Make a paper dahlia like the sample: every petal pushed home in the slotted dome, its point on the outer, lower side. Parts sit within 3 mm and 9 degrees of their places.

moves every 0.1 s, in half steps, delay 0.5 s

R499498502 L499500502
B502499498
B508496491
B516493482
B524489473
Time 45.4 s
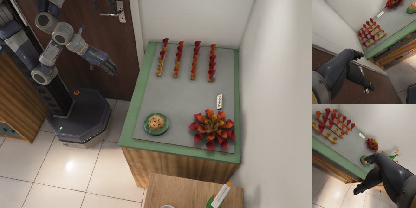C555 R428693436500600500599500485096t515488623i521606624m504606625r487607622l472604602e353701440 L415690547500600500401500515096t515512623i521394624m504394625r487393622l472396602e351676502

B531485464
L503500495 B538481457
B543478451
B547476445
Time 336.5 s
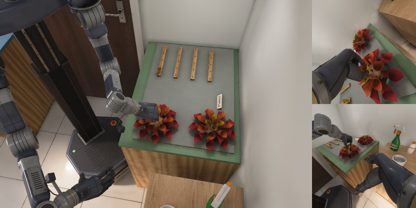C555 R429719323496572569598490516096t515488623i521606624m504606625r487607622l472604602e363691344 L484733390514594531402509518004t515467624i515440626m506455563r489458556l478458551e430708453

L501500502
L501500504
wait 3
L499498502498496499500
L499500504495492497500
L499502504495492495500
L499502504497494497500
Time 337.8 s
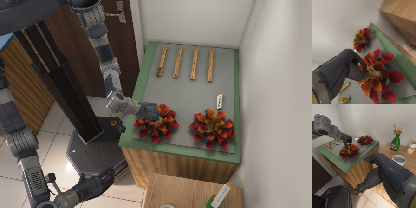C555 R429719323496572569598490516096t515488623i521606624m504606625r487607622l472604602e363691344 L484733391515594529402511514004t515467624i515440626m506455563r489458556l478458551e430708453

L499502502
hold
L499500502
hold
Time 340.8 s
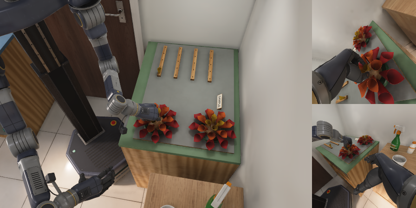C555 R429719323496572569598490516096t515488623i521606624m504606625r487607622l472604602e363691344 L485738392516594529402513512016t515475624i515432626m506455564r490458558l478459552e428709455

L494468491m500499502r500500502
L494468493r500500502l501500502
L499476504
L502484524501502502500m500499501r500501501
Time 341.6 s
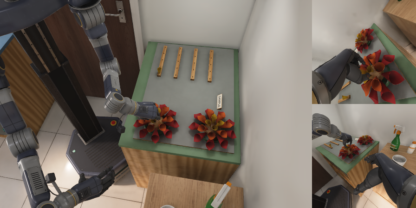C555 R429719323496572570598490516096t515488623i521606624m504606625r487607622l472604602e363691344 L484730390516594529402513512019t515477624i515429626m507457573r490459566l479460559e430708452

L510494607512518513500
L508498610511516510500
L506502610510514506500
L504506609509512502500e429474544
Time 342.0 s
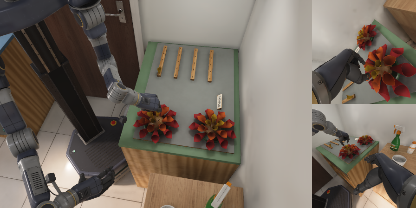C555 R429719323496572570598490516096t515488623i521606624m504606625r487607622l472604602e363691344 L485728402513594532402508517019t515477624i515429626m507456574r490460566l478461560e426709458

L502512609508510498500
L501516607507510496500
L501522607507508494500
L501528605508508492500
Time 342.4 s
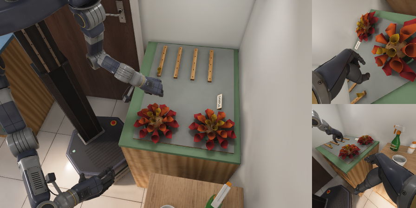C555 R429719323496572570598490516096t515488623i521606624m504606625r487607622l472604602e363691344 L488727429508592539405496530019t515477624i515429626m507456574r490460566l478461560e408706470

L499534599506508492500
L499534591504506493500
L499532577
L500530562
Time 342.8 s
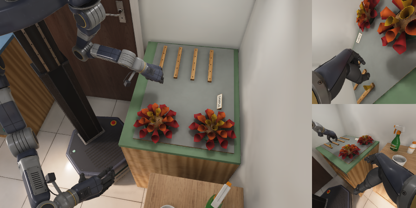C555 R429719323496572569598490516096t515488623i521606624m504606625r487607622l472604602e364691343 L488731453513589543407496537019t515477624i515429626m507456574r490460566l478461560e391697479

L500526548
L500522533
L505524526
L508526523
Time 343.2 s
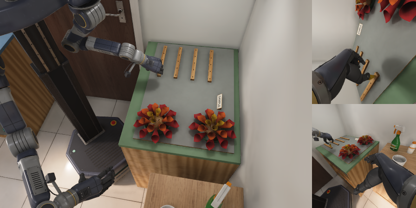C555 R429719323496572569598490516096t515488623i521606624m504606625r487607622l472604602e364691343 L489738472519587546409499541019t515477624i515429626m507456574r490460566l478461560e381689484

L507522517
L503516512
L503508510
L502504506
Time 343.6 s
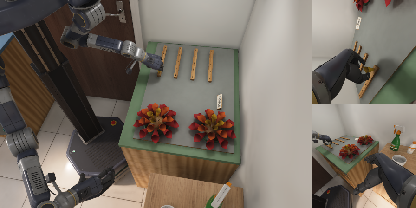C555 R429719323496572569598490516096t515488623i521606624m504606625r487607622l472604602e364690343 L489743480520587545409499541019t515477624i515429626m507456574r490460566l478461560e381687487

hold
hold
hold
L500502500t500496501i500506500
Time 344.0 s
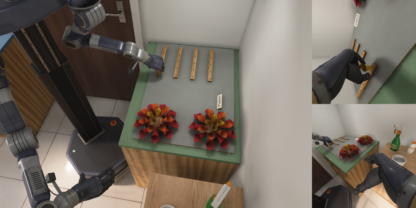C555 R429719323496572569598490516096t515488623i521606624m504606625r487607622l472604602e364690343 L491747483519587546409499540019t515477624i515429626m507456574r490460566l478461560e382688488

hold
Lt500496500i500506500
L498500501t500494500i500506500
Lt500494500i501506500
L498498501t500495500i501507500
L500486500t501497499i501505499
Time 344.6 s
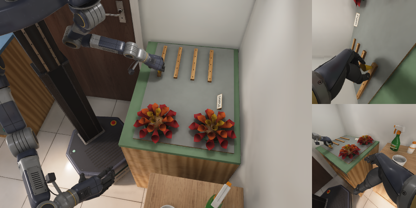C555 R429719323496572569598490516096t515488623i521606624m504606625r487607622l472604602e364691343 L491748484520587546409499540016t515475625i515432626m507456574r490460566l478461560e383688488

L500474500t501493498i501508497m500500498r500500498l501499498
L500472500t501490497i502510496m500500497r500500497
L501476496i501509497m500500497l501499497
L505482478t501489497i502510497m500500497r500500497
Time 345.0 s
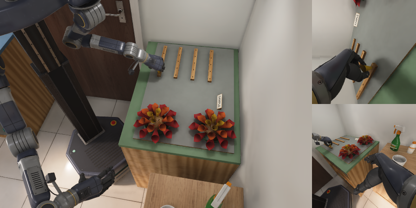C555 R429719323496572569598490516096t515488623i521606624m504606625r487607622l472604602e364691343 L491748483520587546409499540008t515470625i515438626m507456574r490460566l478461560e383688488

L512486458i501510497m500500497r500500497l501500498
L521482437501502502500m500500497r500500497l500500498
L526478419502508506500
L529474407501516512500m500500497r500500497l500500498
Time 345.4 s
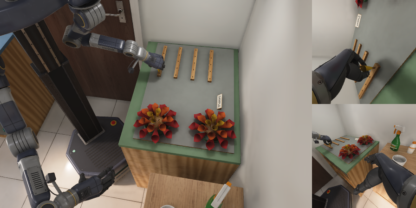C555 R429719323496572569598490516096t515488623i521606624m504606625r487607622l472604602e364690343 L491744483520587546409499541007t515470625i516440625m507456572r490460565l479461558e383688489

L530470403500522516500
L528466404501524520500m500500497r500499497l500499498
L528464404503524520500
L525464400503522518500m500500497r500499498l500499498
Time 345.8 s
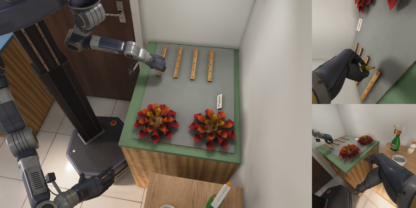C555 R429719323496572569598490516096t515488623i521606624m504606625r487607622l472604602e364690343 L495739472519587546409498542005t515468624i516441625m507456568r490460561l479460555e389695484

L522462401505518517500
L515462401506512515500
L508464399505506511500m500499499r500499499l500499499
L500470397506498509500
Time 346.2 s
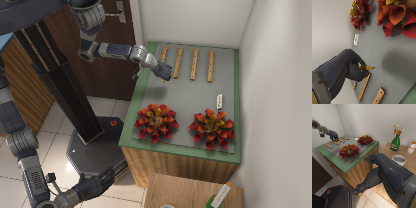C555 R429719323496572569598490516096t515488623i521606624m504606625r487607622l472604602e364691343 L500734453516588544417488554004t515468624i516442625m507456566r490460559l478460553e403703476

L491478397508492506500
L482492399507486502500r499498499
L471506406506484500500
L468522426504488499500
